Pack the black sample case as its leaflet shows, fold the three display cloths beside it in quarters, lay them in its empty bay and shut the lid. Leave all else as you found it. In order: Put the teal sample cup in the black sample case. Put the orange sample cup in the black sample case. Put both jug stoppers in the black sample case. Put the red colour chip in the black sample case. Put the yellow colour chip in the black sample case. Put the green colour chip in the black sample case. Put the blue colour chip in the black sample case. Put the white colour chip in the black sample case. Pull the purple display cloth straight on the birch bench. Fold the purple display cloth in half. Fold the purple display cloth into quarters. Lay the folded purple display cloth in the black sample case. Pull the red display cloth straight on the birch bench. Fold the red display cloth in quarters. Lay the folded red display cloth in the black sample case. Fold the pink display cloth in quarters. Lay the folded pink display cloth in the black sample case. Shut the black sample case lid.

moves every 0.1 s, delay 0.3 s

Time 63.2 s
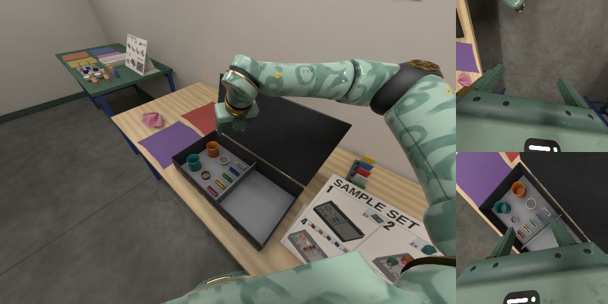C548 R508583345490594534596501527072e585533316 L348514257500600500423500437110e409494272 E488548

R534489474495499498500
R529490479496499499500
R523492483497500499500
R516495488498500499500
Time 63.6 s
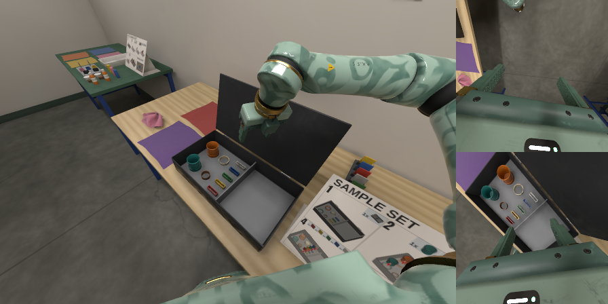C548 R525578333491596528596500528072e601530309 L348514257500600500423500437110e409494272 E488548

R509497493498500499500
R504498497
hold
hold
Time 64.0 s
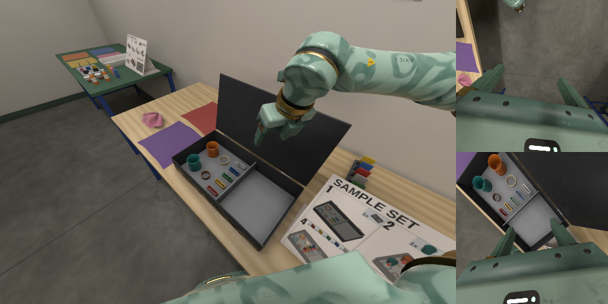C548 R532576328492597525596500528072e607530304 L348514257500600500423500437110e409494272 E488548

hold
L500500499
L499500496498500500500
L498502490495501500500
L498503484491502501500
L497503477487502501500
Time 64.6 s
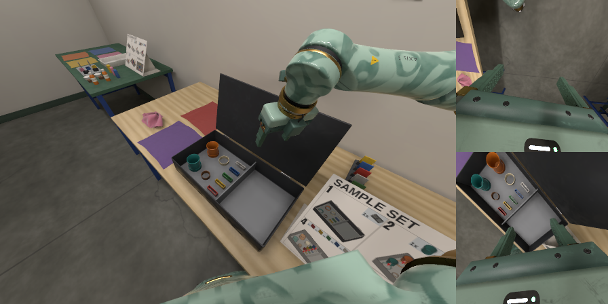C548 R532576327493597524596500528072e607529304 L348514257500600500423500437110e409494272 E488548

L497502471483502500500e490518507
L498500465480503499500e487523508
R500500499 L500495461476504498500e488528509
L504489459472504497500e485530508
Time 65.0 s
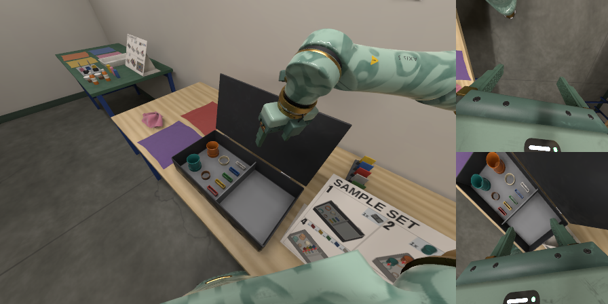C548 R532576327493597524596500528072e607529304 L347515249499599484421490440110e406499274 E488548

L509481459468503495500e486534508
L513471461465502493500e485539506
L519461467462502490500e483542504
L525452478459500486500e481545500
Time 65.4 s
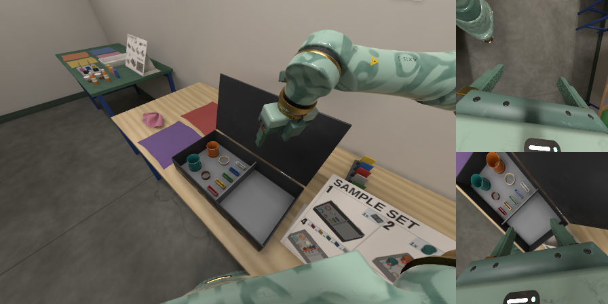C548 R532576327493597524596500528072e607529304 L347512232500586449417471451110e400512278 E488548

L531445494457496484500e483550497
L537440513455493482500e483551493
L543440535454488480500e483552488
L548446558454483480500e483552483
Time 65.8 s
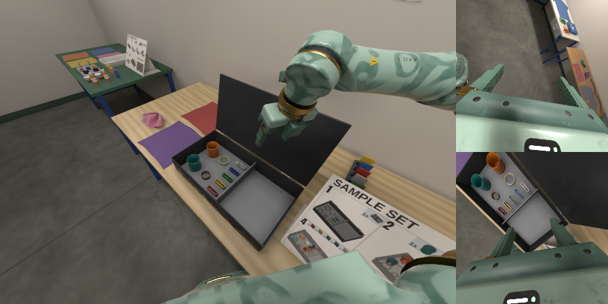C548 R532576327493597524596500528072e607530304 L356495220509545411411463472110e393530278 E488548

L551458581454478481500e484553477
L553477603454473483500e485552471
L554503620455468488500e486549466
L555534630457463493500e486545460
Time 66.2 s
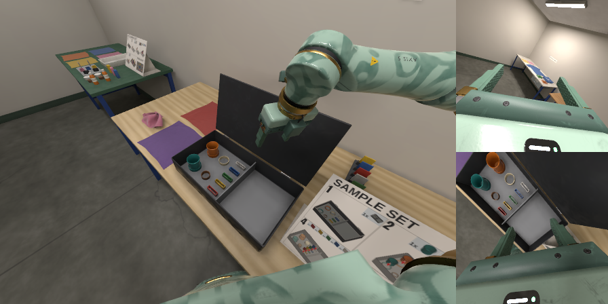C548 R532576327492597524596500528072e607530304 L375471238530475408407473477110e386552272 E488548

L564566635460455503500e486537457
L579586619468458522500e486518465
L597583575478479539500e489495486
L610566527484503547500e495479508
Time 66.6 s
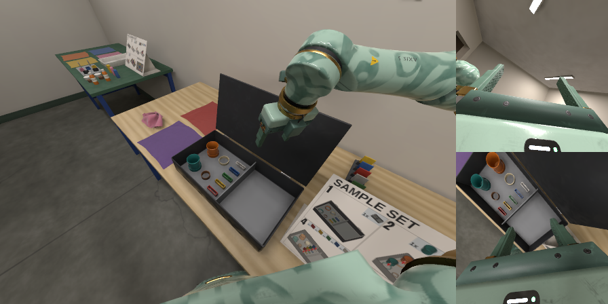C548 R532576327492597524596500528072e607529304 L399477290555425464420465452110e381570257 E488548

L610558496486515550500e500470520
L595562484486515551500e501465522
L573568481487511551500e502462521
L551571482489506551500e503463518
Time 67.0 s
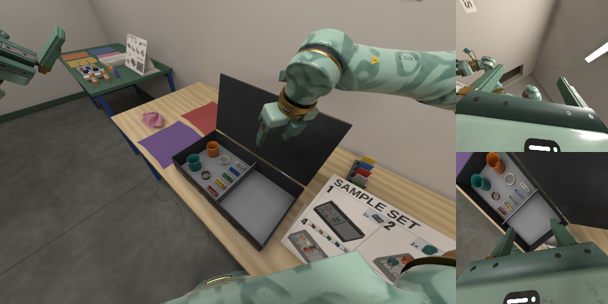C548 R532576327493597524596500528072e607529304 L442508316593462495465418455110e380565258 E488548

L532570485492501549500
L516567489495496547500
L501561493498493544500
L489553497501491540500e504464507
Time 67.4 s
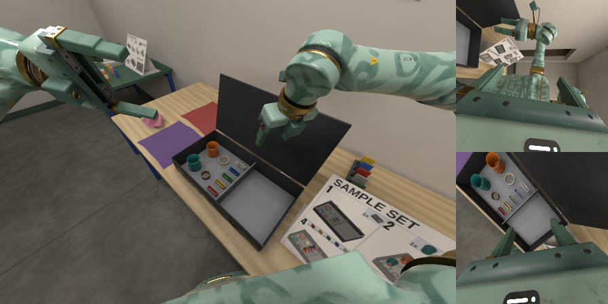C548 R532576327493597524596500528072e607530304 L471538308593532482526407473110e381551266 E488548

L481544501503490536500e503466504
L476535504505489533500e504469503
L473528505506488529500e505472502
L473521506507489525500e503476500
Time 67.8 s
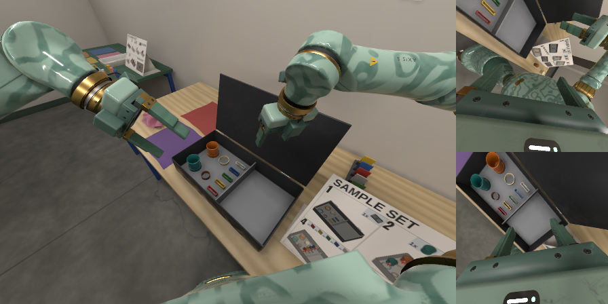C548 R532576327493597524596500528072e607530304 L470564306559580490578440481110e382537269 E488548

L474515506508490521500e503479499
L476510506507492517500e503483499
L480506505506493514500e502487499
L484504504506494511500e502489499
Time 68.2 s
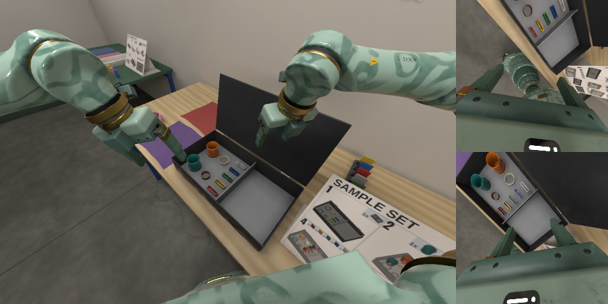C548 R532576327493597524596500528072e607529304 L459575309523597505597478492110e384527269 E488548

L488502504505496508500e502490499
L492501502503497505500
L496501500
L499500500500500501500
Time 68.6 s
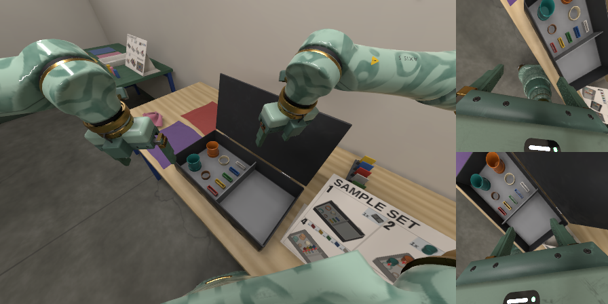C548 R532576327493597524596500528072e607529304 L450578311503599516600497501110e385522268 E488548

L500499500
hold
hold
hold
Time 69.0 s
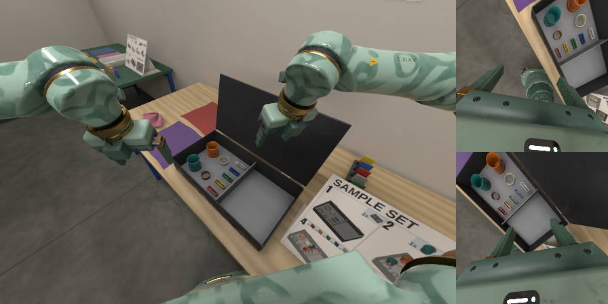C548 R532576327493597524596500528072e607530304 L449579312499598517600500503110e385522269 E488548

hold
B498500495
B494500486
B490500477
B487499467
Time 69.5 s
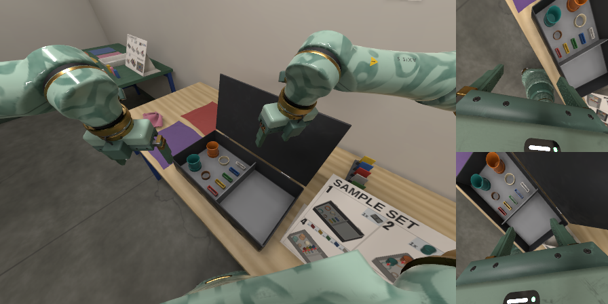C548 R532576327493597524596500528072e608530304 L449579312499599517600500503110e385522268 E488548

B483499458
B479500449
B476500442
B474500435
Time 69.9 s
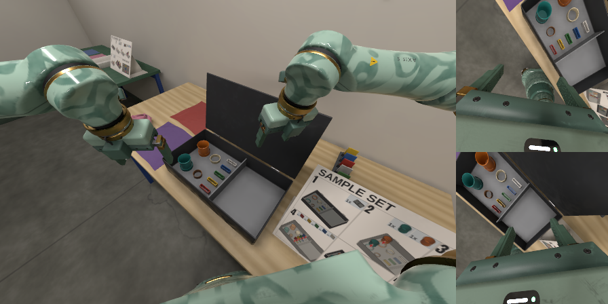C548 R532576327493597524596500528072e607530304 L449579312499599517600500503110e385522268 E488548

B471500430
B469501425
B468501422
B467501419
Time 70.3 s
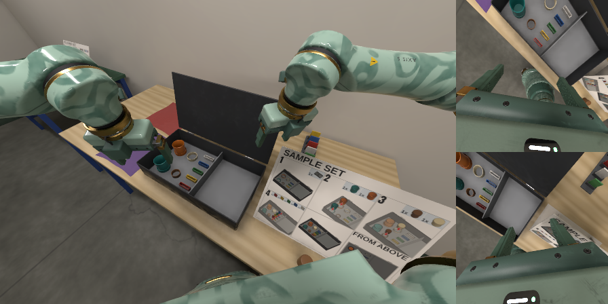C548 R532576327493597524596500528072e607530304 L449579312499599517600500503110e385522268 E488548

B467500419
B467500419
B467501421
B468501424
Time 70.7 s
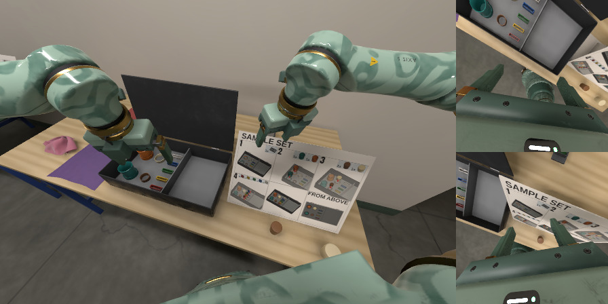C548 R532576327492597524596500528072e607530304 L449579312499599517600500503110e385522269 E488548

B471500428
B473500433
R500500501 B475500439
B478500446
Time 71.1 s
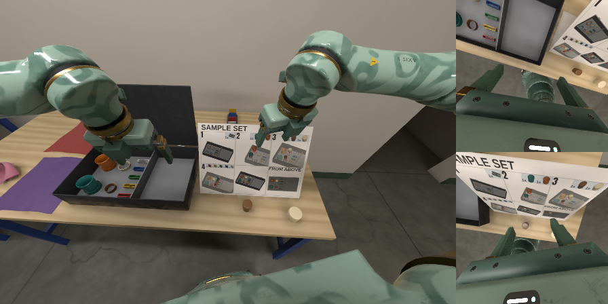C548 R532576328492597524596500528072e607530304 L449579312499598517600500503110e385522269 E488548

B481500454
B485500463
B489500473
B493499483
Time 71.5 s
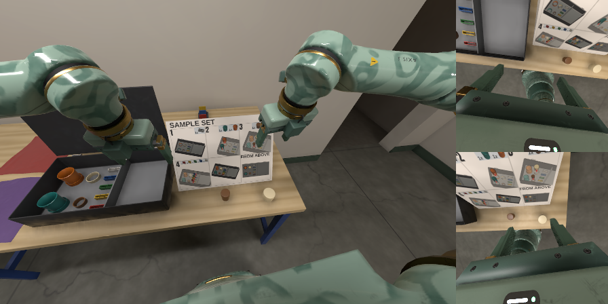C548 R532576328492597524596500528072e607530304 L449579312499598517600500503110e385522269 E488548

B497499492
hold
hold
hold
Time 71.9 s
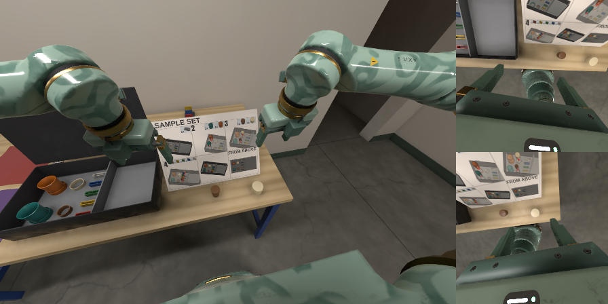C548 R532576328492597524596500528072e607530304 L449579312499598517600500503110e385522269 E488548

hold
hold
hold
hold
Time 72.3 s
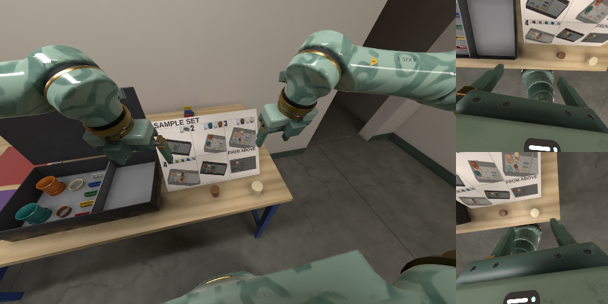C548 R532576327493597524596500528072e607530304 L449579312499598517600500503110e385522269 E488548

R500502500 L502502500500500500460
R500506500 L506505501500500500460
R500511500501500500500 L511511503500500500460
R500516500501499500500 L516516505500501500488
R500523501502499501500 L522521506
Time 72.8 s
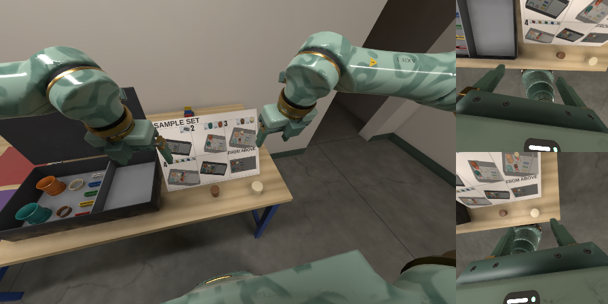C548 R532577328493597524596500528072e607530304 L450580312499599517600500503074e386522270 E488548

R499528502502499501500 L526525508
R499532502502498501500 L530529509500501500500
R499534502502498501500 L533532510
R500536501503499501500 L534534510501501500500
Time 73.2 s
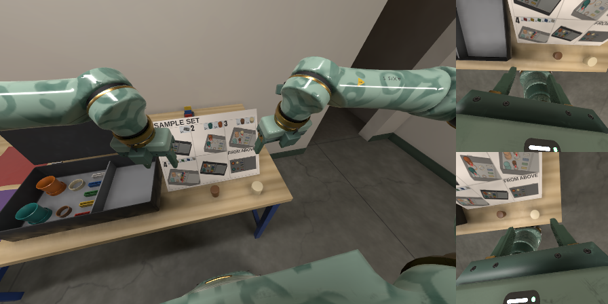C548 R532587328492596526596500529072e608535304 L459589315499599517600500502062e393527278 E488548

R500535501503499501500 L534534510
R499535501502498501500 L532534510501501499500
R499536501502498501500 L529534510
R499537501 L525534509501501500500
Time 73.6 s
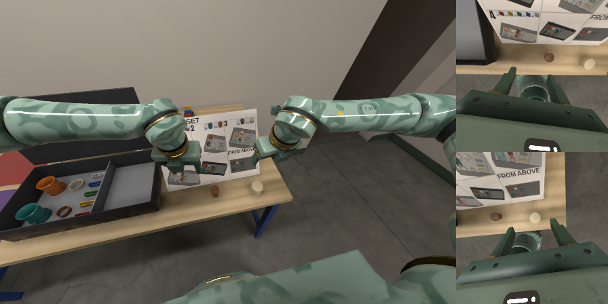C548 R532602329490595529595500531072e608544304 L473603319499599517600501501062e406536287 E488548

R499536501502500500500 L521535508
R500536500e496516500 L515535507
R500535499501499501500e497515499 L510535506500501499500
R500533499 L506534505
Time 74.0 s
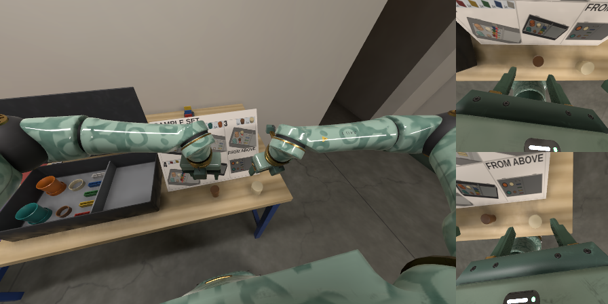C548 R531618330489594531594500533072e607552304 L485618323500599517600501500062e418546292 E488548

R500532499 L503532504
R500529499 L501529503
R500527499 L501526501
R500523500 L501522501
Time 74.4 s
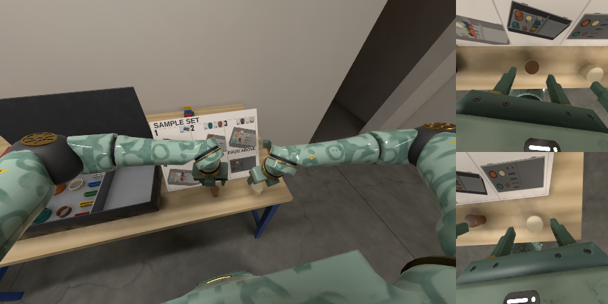C548 R531633330488594532594500534072e605559303 L488633326500599517600500499062e423556292 E488548

R500519499 L500518500
R500515499 L500514500
R500511499 L500511500
R500507500 L500507499
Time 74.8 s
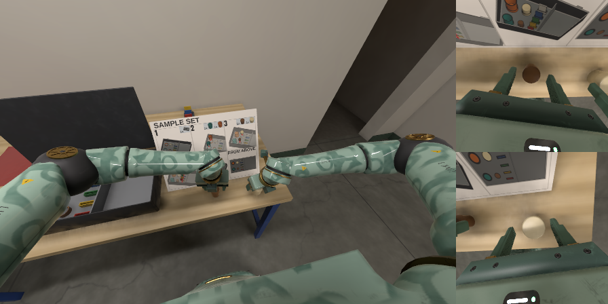C548 R531643330488594532594500533072e603565302 L488643326500599517600500499062e426562291 E488548

R500504500 L500504500
hold
hold
hold
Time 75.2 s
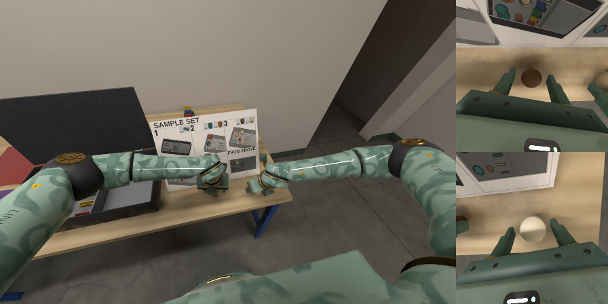C548 R531647330488594532594500533072e603567302 L488647326501599517600500499062e426565290 E488548

hold
hold
L500499499
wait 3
R500500500500500500494 L500499499500500500494
hold
R500500499500500500494 L500500500500500500494
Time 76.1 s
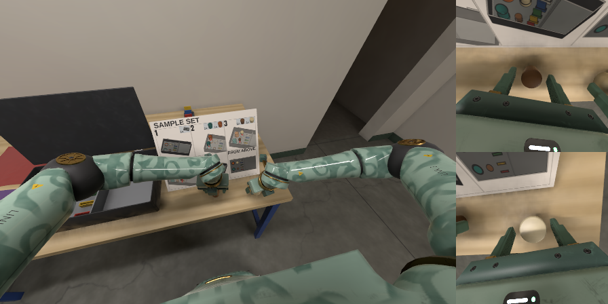C548 R531647330488594532594500533072e603567302 L488647326501599517600500499062e426565290 E488548

hold
R500499500500500500494 L500500500500500500494
R500499500
R500500500500500500494 L500499499500500500494
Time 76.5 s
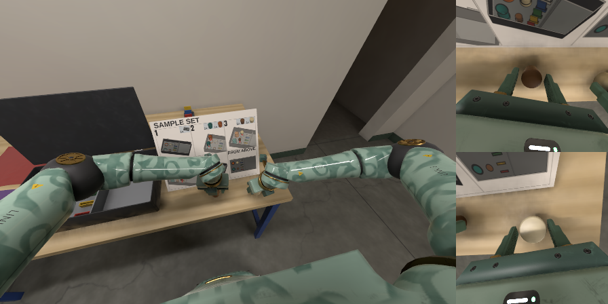C548 R531647330488594532594500533060e603567302 L488647326501599517600500499053e426565290 E488548

R500500499
R500500499500500500494 L500499500500500500494
hold
R500499500 L500500500501500500494
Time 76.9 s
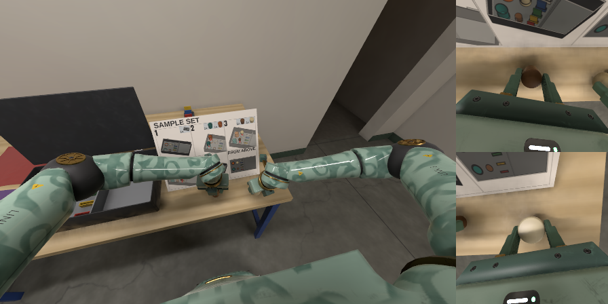C548 R531647330488594532594500533048e603567302 L488647326501599517600500499041e426565290 E488548

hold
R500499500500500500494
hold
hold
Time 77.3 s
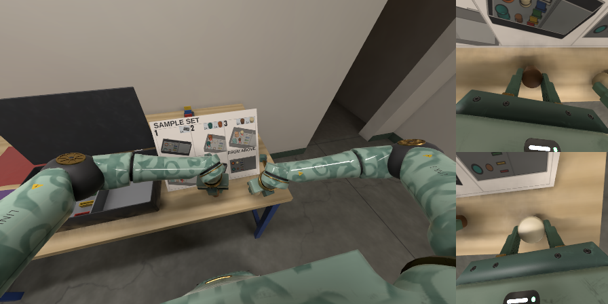C548 R531647330488594532594500533047e603567302 L488647326501598518600500499037e426565290 E488548

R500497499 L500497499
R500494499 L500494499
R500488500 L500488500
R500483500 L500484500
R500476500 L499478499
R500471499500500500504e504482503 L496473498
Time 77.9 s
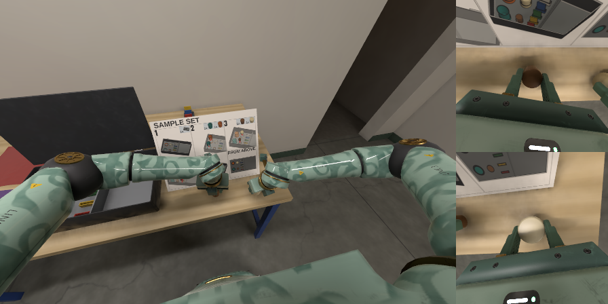C548 R531646330488594532594500533047e603566302 L488645326500598518600500499036e426563291 E488548

R500466499 L492470496
R500463499500500499504 L488467494
R501461499 L483466493
R501459500500500500500 L478466492
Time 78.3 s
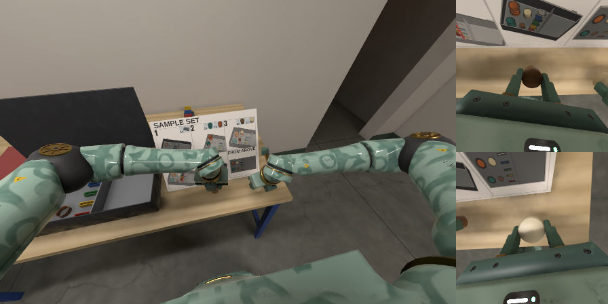C548 R531635330488594532594501534047e605559303 L487635326501598518600500499036e422556292 E488548

R501458499 L474466489
R501458499 L472466488
R502458499 L471466488
R502458499 L470466488
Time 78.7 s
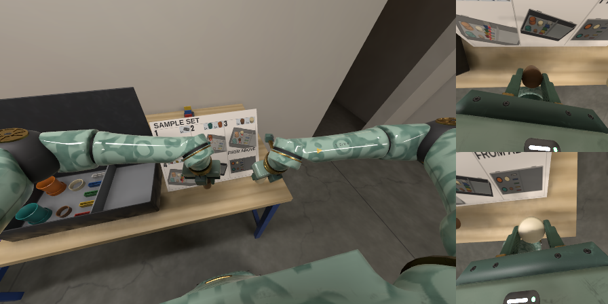C548 R532618330488594532594500534047e608551303 L479621323501598518600499499036e411546289 E488548

R501457499 L470466488
R501457499e502476499 L470466488
R501458498 L470466488
R501458498 L471466488
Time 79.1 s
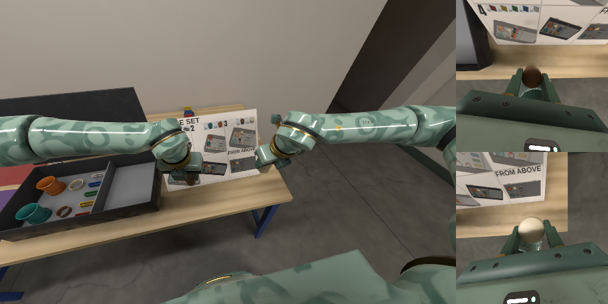C548 R533600329488594532594500534047e610542302 L466606318501598518600499499036e397536282 E488548

R502461499 L473469488
R502465500 L475472489
R501471500 L479477492
R500477499 L484481494
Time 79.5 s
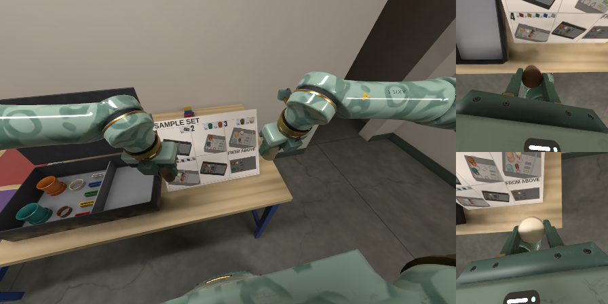C548 R533582328488594532594500534047e611533301 L454592313501598518600499499036e386528272 E488548

R500484499 L489487496
R501490500 L493492497
R501495500
R500498500500501500500
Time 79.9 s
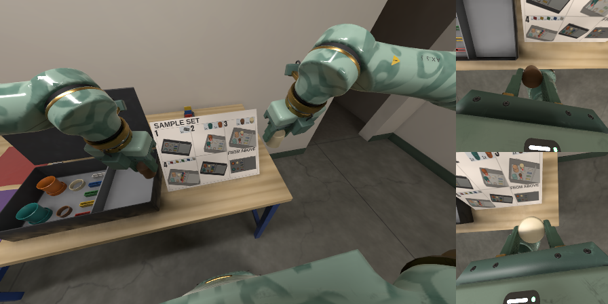C548 R534570328488594532594500534047e611528301 L446583310501598518600500499036e381524265 E488548

hold
hold
hold
L500499499 B501500503
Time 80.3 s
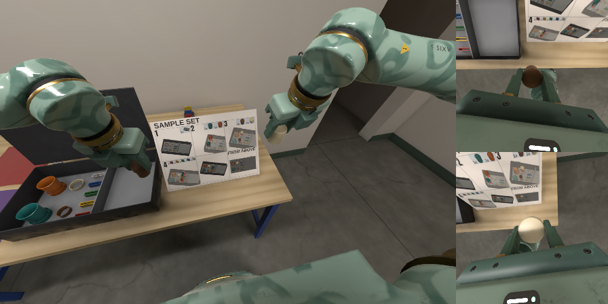C548 R534569328489594532594500533047e610528301 L444581309500598518600500499036e381524264 E488548

B504501510
B507501517
B510501523
B513502530
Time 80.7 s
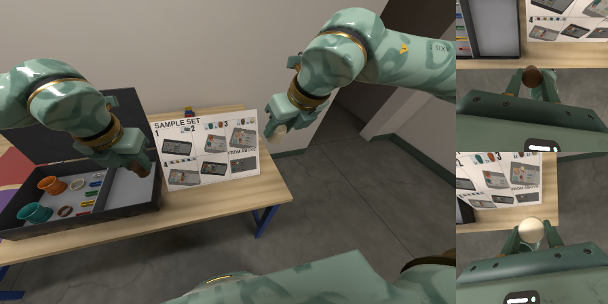C548 R533569328489594532594500533047e610528301 L444581309500598518600500499036e380523265 E488548

B516503537
B518503543
B520504548
B522504553
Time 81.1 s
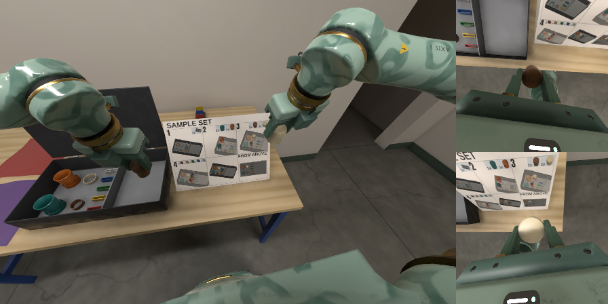C548 R534569328489594532594500533047e610528301 L444581309500598518600500499036e380523264 E488548

B524504557
B526505561
B527506564
B528506566
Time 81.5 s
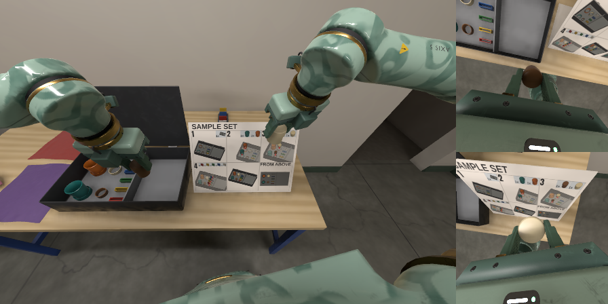C548 R534569328489594532594500533047e610528301 L444581309500598518600500499036e380524264 E488548

B528506568
B529506569
B529505568
B528505568
